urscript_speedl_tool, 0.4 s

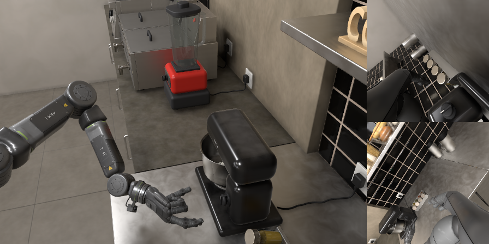R -338 353 189, 36 24 90, 80 42 -43, 96, tips 15 -12 123, 21 106 124, 4 106 125, -13 107 122, -28 104 102. L -3 752 686, 96 9 25, -24 -13 96, 96, tips 15 12 123, 23 -101 126, 6 -106 125, -10 -40 68, -21 -39 61. Camera 1717, -2 55 83, 100 4 0

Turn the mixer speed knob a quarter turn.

speedl(in_tool([0.000, 0.000, 0.000, 0.00, 0.00, 0.00]), a=5) # right
rq_move(0) # right
set_thumb([0.000, 0.000, 0.000]) # right
set_index([0.000, 0.000, 0.000]) # right
set_middle([0.000, 0.000, 0.000]) # right
set_ring([0.000, 0.000, 0.000]) # right
set_little([0.000, 0.000, 0.000]) # right
speedl(in_tool([-0.002, -0.001, 0.108, 0.00, 0.00, 0.00]), a=5) # left
rq_move(65) # left
set_thumb([0.000, -0.045, 0.003]) # left
set_index([-0.001, 0.029, 0.003]) # left
set_middle([0.001, 0.040, 0.001]) # left
set_ring([0.000, 0.000, 0.000]) # left
set_little([-0.001, -0.002, -0.003]) # left
